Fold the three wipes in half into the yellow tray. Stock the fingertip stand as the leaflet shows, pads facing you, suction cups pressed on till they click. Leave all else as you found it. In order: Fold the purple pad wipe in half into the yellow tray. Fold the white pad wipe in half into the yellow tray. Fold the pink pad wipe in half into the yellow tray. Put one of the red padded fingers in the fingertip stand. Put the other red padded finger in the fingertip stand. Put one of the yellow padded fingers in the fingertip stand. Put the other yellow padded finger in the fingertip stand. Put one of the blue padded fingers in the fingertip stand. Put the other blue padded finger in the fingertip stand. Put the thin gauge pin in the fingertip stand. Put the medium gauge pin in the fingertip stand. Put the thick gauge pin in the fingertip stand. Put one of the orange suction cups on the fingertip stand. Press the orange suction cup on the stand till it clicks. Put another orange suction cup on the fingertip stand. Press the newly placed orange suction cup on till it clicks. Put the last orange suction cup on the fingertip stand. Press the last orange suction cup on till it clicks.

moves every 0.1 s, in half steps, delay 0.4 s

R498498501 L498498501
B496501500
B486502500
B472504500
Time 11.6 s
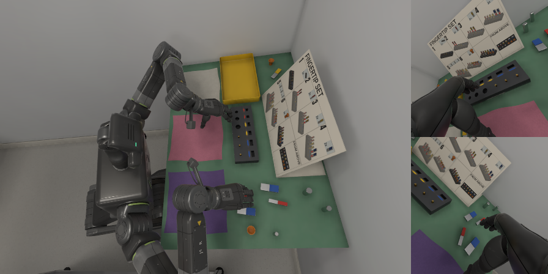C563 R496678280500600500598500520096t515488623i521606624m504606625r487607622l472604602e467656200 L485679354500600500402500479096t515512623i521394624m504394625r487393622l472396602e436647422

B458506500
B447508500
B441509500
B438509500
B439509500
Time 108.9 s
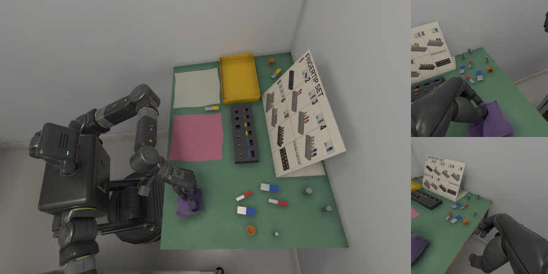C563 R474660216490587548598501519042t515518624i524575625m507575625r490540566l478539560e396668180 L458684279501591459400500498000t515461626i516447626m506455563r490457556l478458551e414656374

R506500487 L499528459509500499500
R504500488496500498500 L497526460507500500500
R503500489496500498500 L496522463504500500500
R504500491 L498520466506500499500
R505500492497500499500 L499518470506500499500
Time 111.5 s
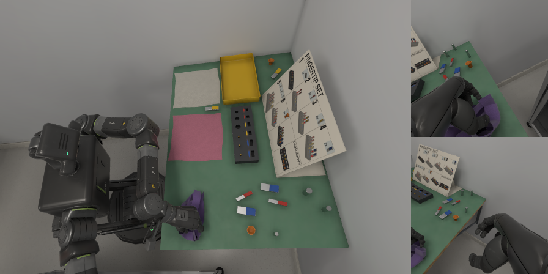C563 R479662206491591541598501519042t515518624i524575625m507575625r490540566l478539560e399666182 L459701254501597474400500498022t515479624i515427625m506457572r490460565l478460557e414661344

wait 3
L498484504e494480494
L496470509e492466498
L497454514500500500500e489458502
L496452516e492468502
L497444518e489460504
L497442523e485454509
L496444533
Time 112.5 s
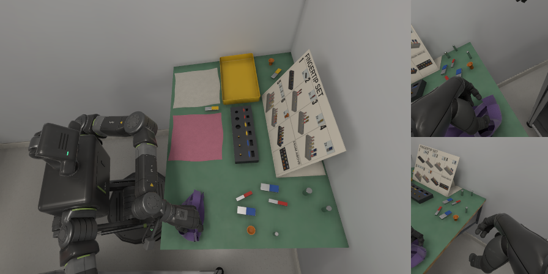C563 R479662206491591541598501520042t515518624i524575625m507575625r490540566l478539560e399666182 L459698254501597474400500498022t515479624i515427626m506457574r490460566l479460559e413658344

L495452543
L497464553e494472541
L498472559e492470549
L498482564e493474551
L497488565e498490555
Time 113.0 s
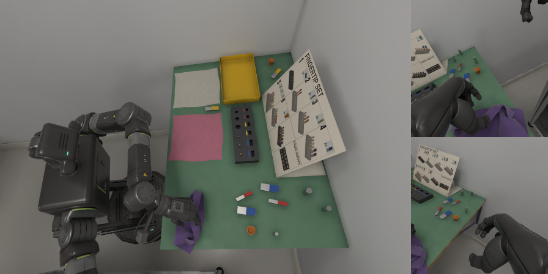C563 R479662206491591541598501520042t515518624i524575625m507575625r490540566l478539560e399666182 L458685260501597474400500498022t515479624i515427626m506457574r490460566l479460559e411648348

L497492565e498494555
L497492565501500502500e498500555
L497490565e501510556
L497492565
L497492565
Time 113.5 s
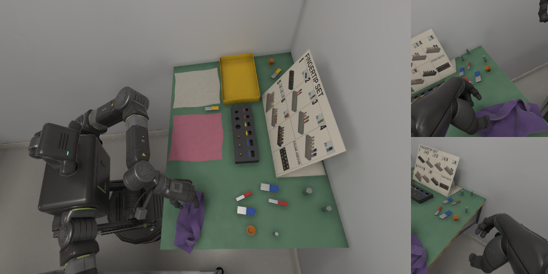C563 R479662206491591541598501520042t515518624i524575625m507575625r490540566l478539560e399666182 L458681274501597474400500498022t515479624i515427626m506457574r490460566l479460559e409642361

L497492562
L495492559
L497492553
L496492549
L497494546
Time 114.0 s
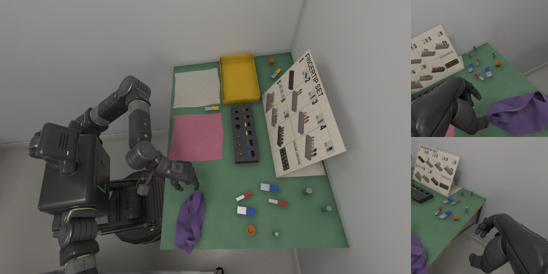C563 R479662206491591541598501520042t515518624i524575625m507575625r490540566l478539560e399666182 L458679289500597474400499498022t515479624i515427626m506457574r490460566l479460559e408643376

L497494541
L496494537e489498525
L498494532
L498494527
L497496523
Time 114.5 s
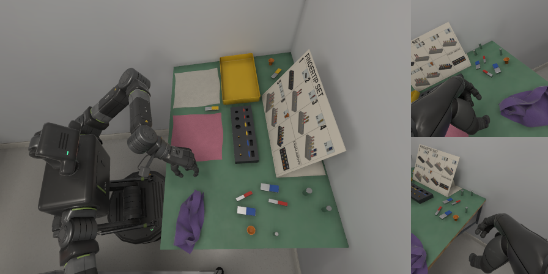C563 R479662206491591541598501520042t515518624i524575625m507575625r490540566l478539560e399666182 L458678301500597474400499498022t515479624i515427626m506457574r490460566l479460559e406645387

L497496518
hold
hold
hold
hold
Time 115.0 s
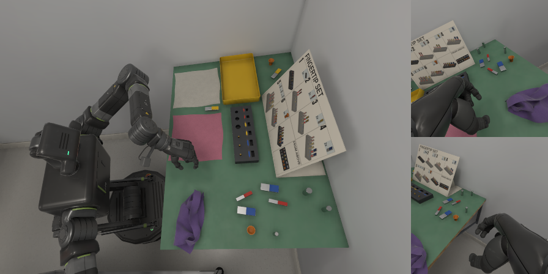C563 R479662206491591541598501520042t515518624i524575625m507575625r490540566l478539560e399666182 L457677308500597474400499498022t515479624i515427626m506457574r490460566l479460559e403645393

hold
L495506499498496492500t500498500i500502500
L494514494496490486500t500495499i500505499m500500499
L491522489493486481500t500498500i500502500m500499500
L490526487492486479500t500499500i500502500
L488530484490484476500t500495499i500506499m500500499r500500499l500500499
L488534484489482474500t500501500i500501500m500500501r500500501l500500501
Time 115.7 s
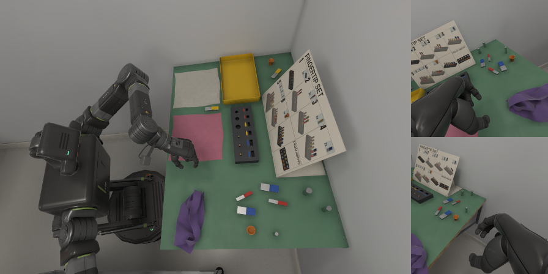C563 R479662206491591541598501520042t515518624i524575625m507575625r490540566l478539560e399666182 L457677308501597474400501497022t515479624i515428626m506457574r490460566l479460559e403645394

L487534482490480471500t500496499i500504499m500500499r500500499l500501500
L487536482490480471500t499501501i499498501m500500501r500500501l500500501e517506469
L488536479490480471500t500498500i500502500r500499500
L488534479488482472500t501494499i501507498m500500498r500499498l500500498
L489534481489482474500t500501500i500499500m500500501r499500500l501500500
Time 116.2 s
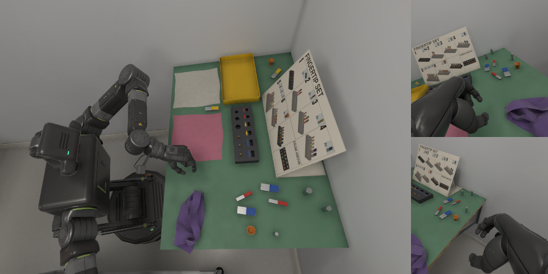C563 R479662206491591541598501520042t515518624i524575625m507575625r490540566l478539560e399666182 L456684305522593469403518484014t515474624i516433625m506457573r490460566l479461559e404646393

L491532485490484476500m500500501r500500501l500500501
L492532484492486479500l500500501
L494532485494488482500e520522451
L498528485495490487500e516518456
L500524488497494490500
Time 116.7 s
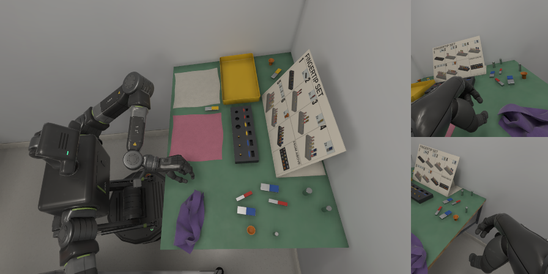C563 R479662206491591541598501520042t515518624i524575625m507575625r490540566l478539560e399666182 L455693300548581467414538467009t516471623i516437624m506457573r490459565l479461558e409650385

L501522490
L503522493
L503514493
L502510496
hold
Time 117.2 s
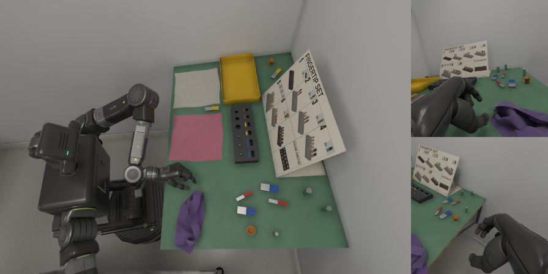C563 R479662206491591541598501520042t515518624i524575625m507575625r490540566l478539560e399666182 L455700296561572468423547457015t515475624i515432625m506457574r490459566l478461560e413655375

L498502501
hold
L498498501
hold
hold
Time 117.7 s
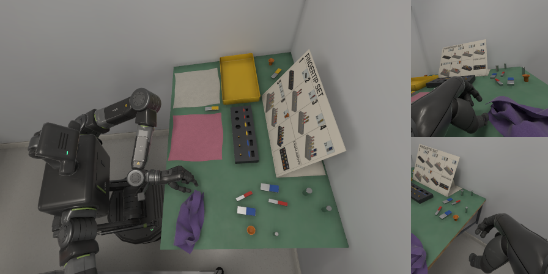C563 R479662206491591541598501520042t515518624i524575625m507575625r490540566l478539560e399666182 L456704294562572469423547457015t515475624i515432625m506457574r490459566l478461560e414658373

L501494497t500498500i500503500
L501492495i500502500
L504490491t501494499i501506499m500500498r500500499l500500499
L506488490501500502500t500497500i500502500m499500500r500501500l501500500
L506490487t500497500i500504499
L506492487t499501501i499499501m500500501l500500501e504512488
L507494489t500499500i500502500e507522491
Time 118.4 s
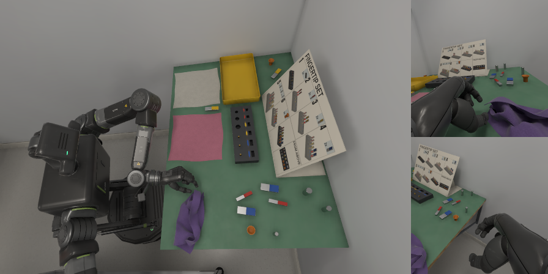C563 R479662206491591541598501520042t515518624i524575625m507575625r490540566l478539560e399666182 L457703293562572469423547457011t515472624i516435625m507457574r490459566l478461559e414658372

L507496489t501494498i501507498m500500498r500499498l500500498e508526493
L506496490t500500501i500499500m500499500r500499500l501500500e507524491
L504498491t499502501m500500501e507524491
L503496493t499503501r500500501l500500501e506524494
L503496493t500501500e505524497
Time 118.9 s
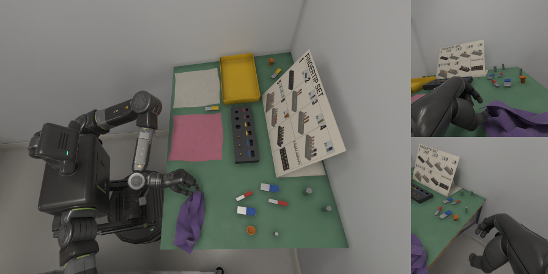C563 R479662206491591541598501519042t515518624i524575625m507575625r490540566l478539560e399666182 L459702290561573469423547457008t515470624i516438625m506457574r490460566l479461560e415659370

L502498496e504522495
L501498497e503520498
L499498498
hold
L498498501
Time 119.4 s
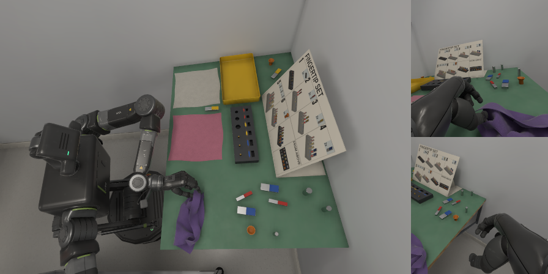C563 R479662206491591541598501519042t515518624i524575625m507575625r490540566l478539560e399666182 L460702288561573469423547457009t515470624i516436625m506457575r490460566l479461560e417665369

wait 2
Lt500499500i500501500
Lt500494500i500505500
Li500505500
Lt500495500i500506500
Lt500495500i501505500
Lt500495500i501506500
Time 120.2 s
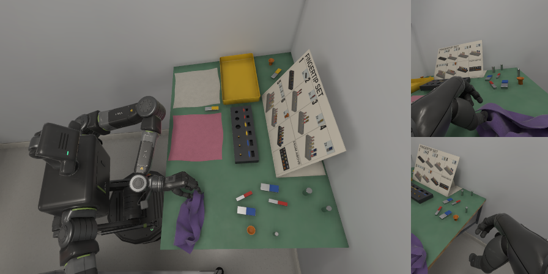C563 R479662206491591541598501520042t515518624i524575625m507575625r490540566l478539560e399666182 L461702287561573469423547457008t515470625i516437626m506457575r490460566l479461560e417667369

Lt500495500i501506500
Lt500495500i501506499
Lt500493499i501507498
Li501507498
Lt500494498i500506498
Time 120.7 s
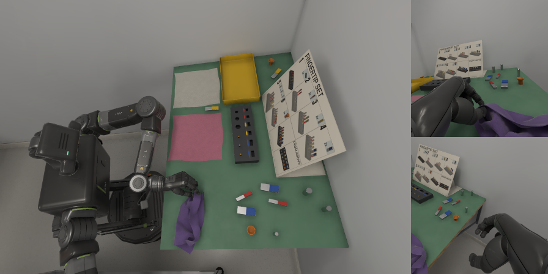C563 R479662206491591541598501520042t515518624i524575625m507575625r490540566l478539560e399666182 L461702287561573469423547457000t515461625i516445626m506457575r490460566l479461560e417667369

Lt501489496i502512496m500500498r500500498l500500498
Lt502484494i503517494m500500497r500500497l501500497
Lm500500497
Lm500500497r500500497l501499497
Lm500500497r500500497
Lm500500497l500500498
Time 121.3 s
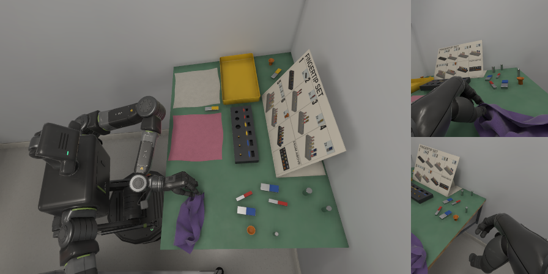C563 R479662206491591541598501520042t515518624i524575625m507575625r490540566l478539560e399666182 L461702287561573469423547457000t515460625i517446626m506457573r490460565l479461559e417667369

Lm500500497r500500497l500500498
Lm500500497l500500498
Lm500500497r499500497l500499498
Lm500500497r499499498l500499498
hold
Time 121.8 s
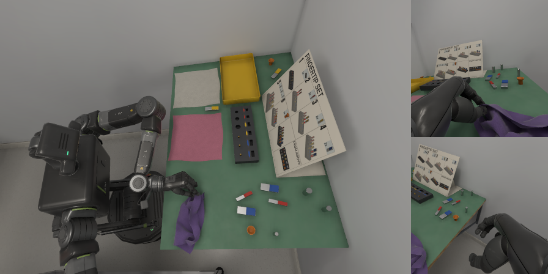C563 R479662206491591541598501520042t515518624i524575625m507575625r490540566l478539560e399666182 L461702287561573469423547457000t516461626i518448626m506457568r491460561l479460555e417667369

Lm500499498r500499499l500499499
Lr500499499
Lm500499499
Lr500499499
Lr500499499
Lr500499499
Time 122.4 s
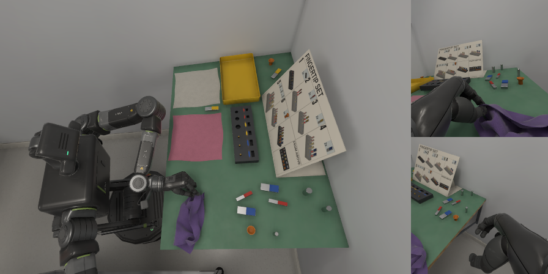C563 R479662206491591541598501520042t515518624i524575625m507575625r490540566l478539560e399666182 L461702287561573469423547457000t516461626i518448626m506455563r490458557l478458551e417667369

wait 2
L499488505499502503500
L497480511499504505500
L498470515499508510500
L498466515500510512500
L500460519499510514500
L499458522499510514500
L498458524499512514500e486478543
L498460527502512515500e484476544
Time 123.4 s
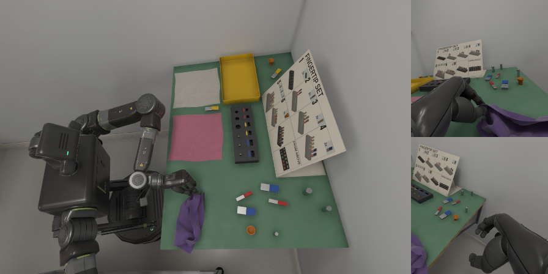C563 R479662206491591541598501520042t515518624i524575625m507575625r490540566l478539560e399666182 L460699288558575467420544459000t516461626i518448626m506455563r490457556l478458551e416666372

L497460530502514515500e482476541
L498462532502514515500
L497464534502514515500
L497466534503514517500
L496470537503514517500
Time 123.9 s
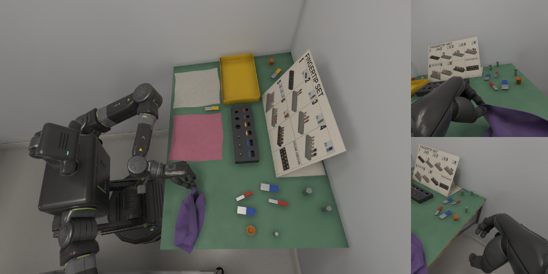C563 R479662206491591541598501520042t515518624i524575625m507575625r490540566l478539560e399666182 L460690293545581463412534467000t516461626i518448626m506455563r490457556l478458551e413661382

L496472537503514517500
L496472537502512515500
L496472537504512514500
L497474534504512514500
L496476533503512512500
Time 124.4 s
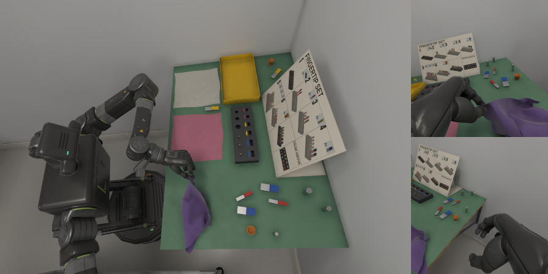C563 R479662206491591541598501520042t515518624i524575625m507575625r490540566l478539560e399666182 L459683301529587460405522478000t516461625i518448626m506455563r490457556l478458551e409658393

L497480530503510512500
L498482527503510510500
L497482525503508510500
L496484521502508508500
L497484518501506509500
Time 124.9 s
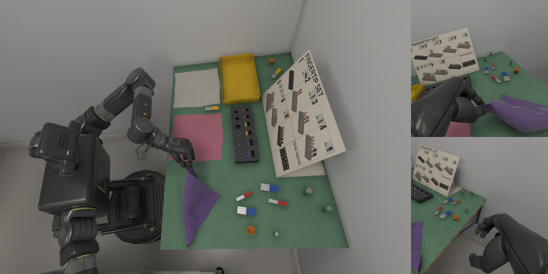C563 R479662206491591541598501520042t515518624i524575625m507575625r490540566l478539560e399666182 L458677309514591460401511489000t516461625i518448626m506455563r490457556l478458551e405657400

L498488515501506506500e494494506
L497490514500504504500
L497492511502504503500
L498496508
hold
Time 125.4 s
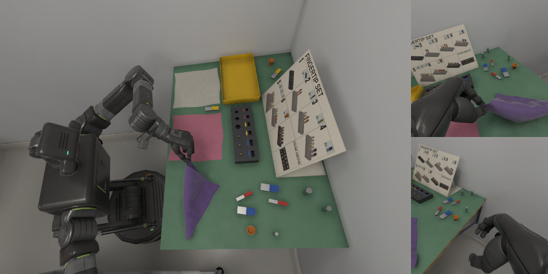C563 R479662206491591541598501520042t515518624i524575625m507575625r490540566l478539560e399666182 L458674314504592461400503496000t516461625i518448626m506455563r490457556l478458551e403656402

hold
hold
hold
hold
Rt500499501i499502501m500499500
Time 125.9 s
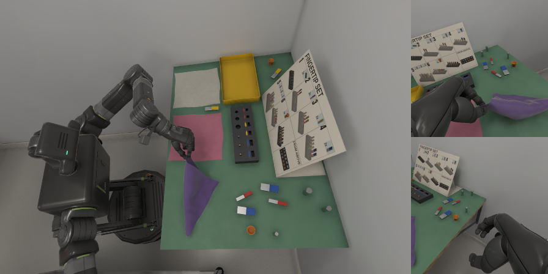C563 R479662206491591541598501519042t515518624i524575625m507575625r490540566l478539560e398666182 L458673316501593462400500498000t516461625i518448626m506455563r490457556l478458551e402655403

Rt500492502i498510502m499489494
Rt500481502i495520501m499473476
Rt500475499i495525498m499471463
Rt501479496i495519496m499483461
Rt501488497m501495475
Ri497503499m501499491
Rm501500496
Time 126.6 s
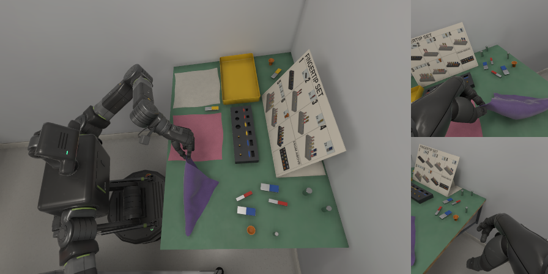C563 R479662206491591541598501520053t515504626i521591628m506554608r490540566l478539560e398666182 L457673316501593462400500498000t516461625i518448626m506455563r490457556l478458551e402655403

hold
R497498507502500499500t499504501i499495501 L497494502
R498502515504500500500t499510501i499489501 L497488502
R498506527507500500500t500513501i500485501 L497480502
R497510534508502502500t500513500i500487500 L496476500497500499500
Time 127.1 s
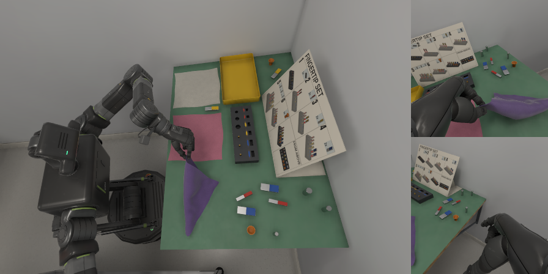C563 R479662206491591541598501520072t516487623i516605624m506543575r490540566l478539560e398666182 L457673316501593462400500498000t516461625i518448626m506455563r490457556l478458551e402655403

R497512541510500501500t500512500i500488500 L496470500
R498514548510500501500t500513500i500488500 L495468503
R497516550513500502500t500513500i500488500 L495466503
R497516550513500502500t500512500i500489500 L495466503498500501500
R497516550513500502500t500510500i500495500 L496464500
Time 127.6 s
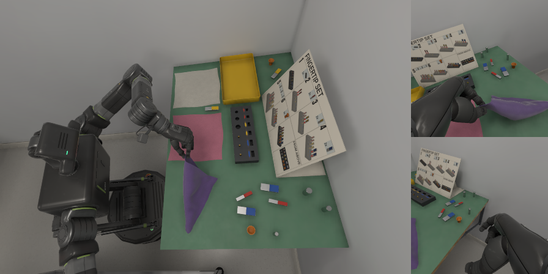C563 R479664211491589545598501519047t515503624i515587625m507543574r490540566l478539560e398668181 L457669316501592462400500498000t516461625i518448626m506455563r490457556l478458551e402654403

R499516552513500502500t500499500i500499500 L496464500497500499500
R499516552514500503500t500502499i500493499m500500499r500500499l501500499 L494466501
R499516552514500503500t500502500i500498500m499500500r500499500l501500500 L495466503
R499516552513500502500t500504500i500497500r500500499 L494464501
R497516550513502502500t500499500i500502500m500500501r500500501 L496466500497500499500
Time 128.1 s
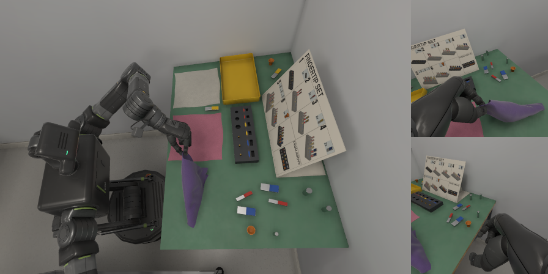C563 R479668223489584554598500519021t515521624i515572625m507543574r490540566l478539560e396671180 L457662316500592461400500498000t516461625i518448626m506455563r490457556l478458551e402651402

R497516550514502501500t500501500i500499500 L494466501
R497516550514500501500i500501500 L495466503e495480491
R497516550513500502500 L495466503
R497514546510500501500t500501500 L496470500498500501500
R498512543510500501500r500500499 L496472500
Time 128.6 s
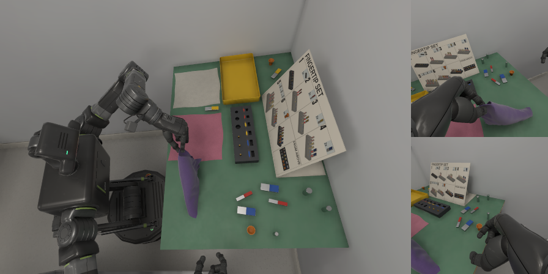C563 R479673236488577563598500519019t515522624i515569625m506543574r490540566l479539560e395673179 L456654316501591459400500498000t516461625i518448626m506455563r490457556l478458551e401648400

R498512539510500501500 L495472503
R498512536510500501500 L495474503
R496510533507500500500 L495478503499500498500
R497506530507500500500 L496482500
R497504525505500501500e503496501 L497484502
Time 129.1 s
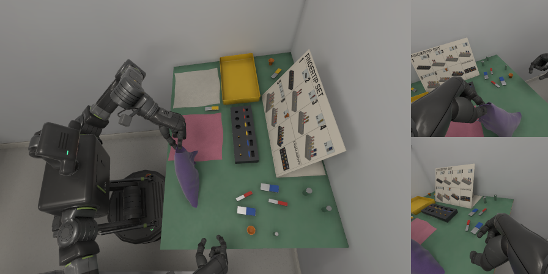C563 R479677247487570570598500519018t515523624i515570625m506543574r490540566l479539560e395675179 L455647316500591458400500498000t516461625i518448626m506455563r490457556l478458551e400644398

R498504520505500501500 L497484502498500501500
R499502517 L497488502
R498502513503500501500 L497490502
R498500508
hold
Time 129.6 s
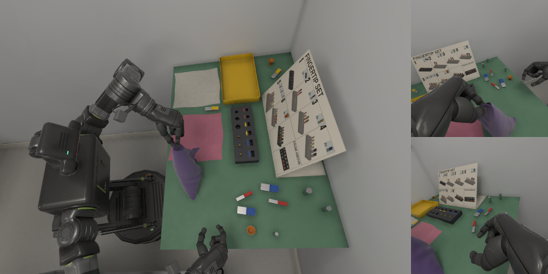C563 R479679254486566574598500519018t515523624i515570625m506543574r490540566l479539560e396676179 L455642316501591458400500498000t516461625i518448626m506455563r490457556l478458551e400642397

hold
hold
hold
hold
hold
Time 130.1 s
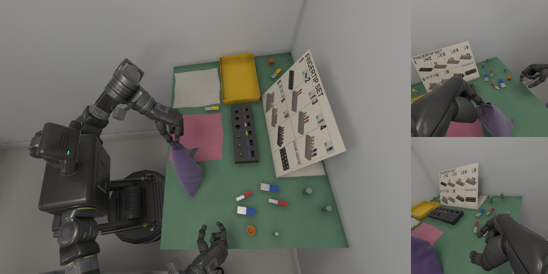C563 R479680256486564575598500519018t515523624i515570625m506543574r490540566l479539560e396676179 L455641316500591457400500498000t516461625i518448626m506455563r490457556l478458551e400641396

hold
hold
hold
hold
hold
hold
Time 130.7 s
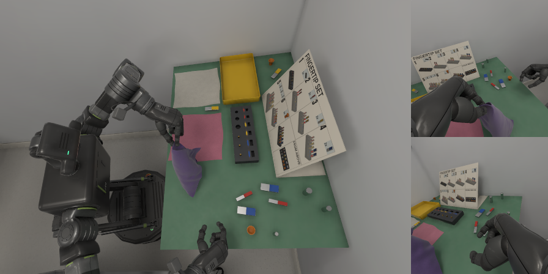C563 R479680256485564575598500519018t515523624i515570625m506543574r490540566l479539560e396676179 L455641316500591457400500498000t516461625i518448626m506455563r490457556l478458551e400641396

hold
hold
hold
hold
hold
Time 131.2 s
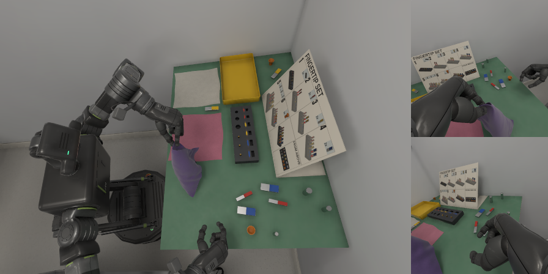C563 R479680256486564575598500519018t515523624i515570625m506543574r490540566l479539560e396676179 L455641316500591457400500498000t516461625i518448626m506455563r490457556l478458551e400641396

hold
hold
hold
hold
R496496509502496499500 L496496500499504498500
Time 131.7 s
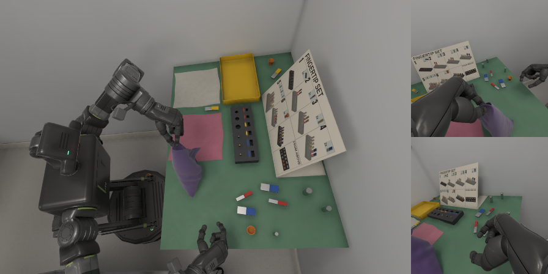C563 R479680256486564575598500519018t515523624i515570625m506543574r490540566l479539560e396676179 L455641316500591457400500498000t516461625i518448626m506455563r490457556l478458551e400641396

R497494518503490501500 L493496500501510497500
R495492526504484502500 L492494498502516499500
R496490528502482503500 L490496499502520499500
R496488533504480502500 L490496499502524499500
R495488535505478504500 L490496499502524499500
R495488538505476504500 L487492498502526499500
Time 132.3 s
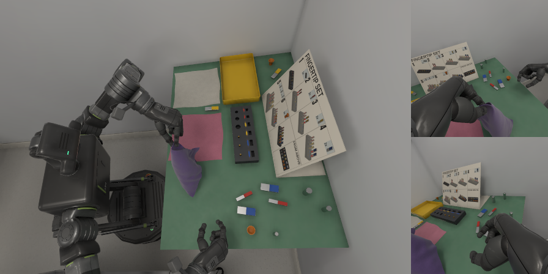C563 R479680258482563575597500523018t515523624i515570625m506543574r490540566l479539560e397676180 L454641316500591458400501502000t516461625i518448626m506455563r490457556l478458551e400641396

R494490536505476504500 L487494498502526499500t501483494
R494490536505476504500 L487494498502526499500e505508497
R495490538505476504500 L489494497502526499500e504504495
R495488538505476504500 L489494497502526499500
R495488538505476504500 L489494497502526499500
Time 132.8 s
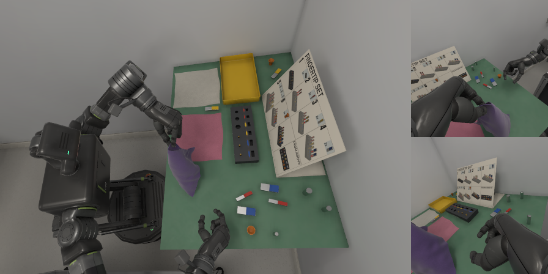C563 R477678265467560573592502540018t515523624i515570625m506543574r490540566l479539560e405676185 L452640315492591460402501522000t516461625i518448626m506455563r490457556l478458551e401644396

R494490536505476504500 L487496498502524499500
R495490538504476502500 L489494497501526497500
R495488538504478502500 L488494496501526497500
R493488539505478504500 L486494497502526499500
R492490537505476504500 L487494498502524499500
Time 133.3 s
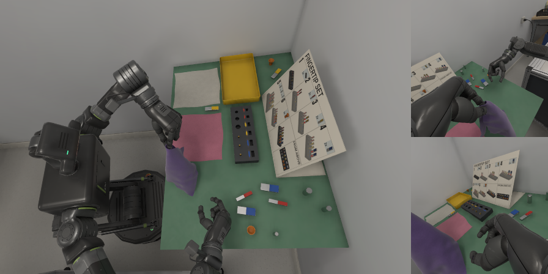C563 R476676274450556567582503558018t515523624i515570625m506543574r490540566l479539560e414675192 L450639314484592464409501542000t515461625i518448626m506455563r490457556l478458551e402645395

R493490539505476504500 L487494498502526499500
R495490538505476504500e537490550 L489496497502526499500
R495490538505476504500e533492552 L486496497502526499500
R494488536505476504500e534502557 L486496497502524499500
R493488539505478504500e534512561 L486492497502526499500
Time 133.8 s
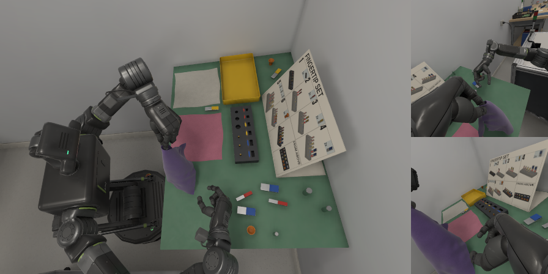C563 R474673282436552557568503573018t515523624i515570625m506543574r490540566l479539560e423676201 L447639314479593470420502560000t515461625i518448626m506455563r490457556l478458551e405646392

R494492536504478502500 L489494497502524499500
R493492535504480502500 L489494497502522499500
R493492532504482502500 L489496497502520499500
R492490530504484502500 L490496499500518500500
R495492526504484502500 L490496499500516500500
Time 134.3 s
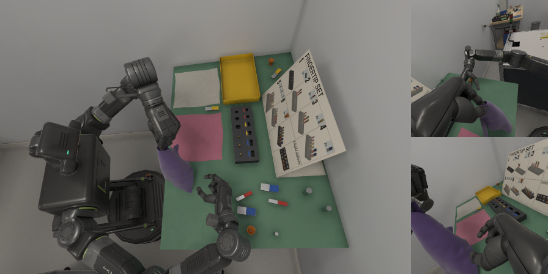C563 R473671291425547546553502585018t515523624i515570625m506543574r490540566l479539560e431675214 L445638313473593476435501576000t515460625i518448626m506455563r490457556l478458551e407647388

R494492522502486503500 L493496500502514499500
R495494519501488502500 L493496500502514499500
R494494517501490502500 L492496498502512499500
R495496515503492501500 L493498500500508500500e498496497
R496496512503494501500 L494496501499506498500e497490499
